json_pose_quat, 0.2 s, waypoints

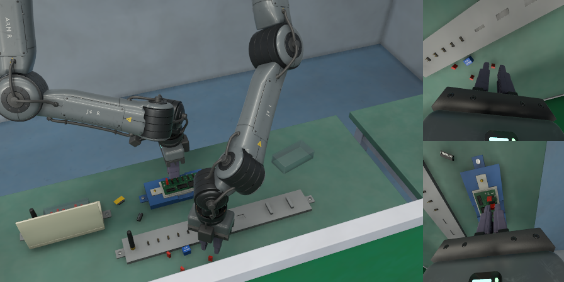R 204 -14 65, 0 -1 -100, -100 0 0, 9. L 449 14 55, 0 0 -100, 60 80 0, 21. Base. Camera 999 -158 969, -68 22 -70, 31 95 -1
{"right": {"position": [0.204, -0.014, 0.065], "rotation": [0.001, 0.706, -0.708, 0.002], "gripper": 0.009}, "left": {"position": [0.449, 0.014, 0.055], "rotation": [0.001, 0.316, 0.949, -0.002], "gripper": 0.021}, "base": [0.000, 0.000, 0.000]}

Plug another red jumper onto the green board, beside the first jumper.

{"right": {"rotation": [0.001, 0.707, -0.708, 0.002], "gripper": 0.006}, "left": {"position": [0.452, 0.011, 0.047], "rotation": [0.003, 0.308, 0.951, 0.001]}}
